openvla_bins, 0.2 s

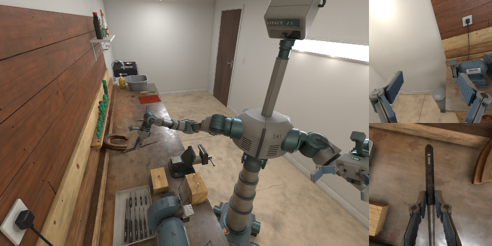R -323 159 1165, -44 87 22, -52 -45 73, 16. L 389 165 442, -85 38 -36, -43 -11 90, 96. Base. Camera 871, 1 -86 -51

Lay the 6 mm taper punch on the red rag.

128 107 158 128 152 143 0 128 128 128 128 128 128 255 128 128 128
